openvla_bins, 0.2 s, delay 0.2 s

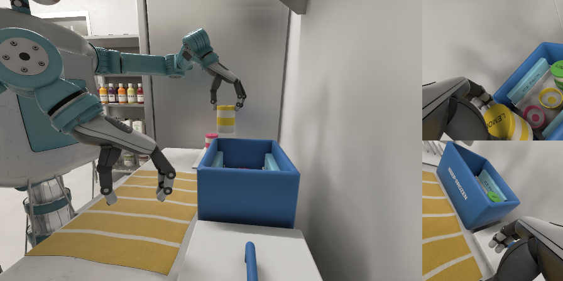R -125 89 331, 0 97 25, 96 -7 27, 61, tips 15 9 124, 21 85 126, 4 86 125. L 49 -109 632, -1 97 25, -97 -7 23, 52, tips 15 -13 124, 21 -80 125, 4 -80 125. Base. Camera 292, 0 -97 -24

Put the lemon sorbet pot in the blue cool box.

128 128 128 128 128 128 164 128 128 128 128 128 128 128 128 128 141 141 95 128 131 129 100 128 128 128 128 128 128 128 128 128 128 128 128
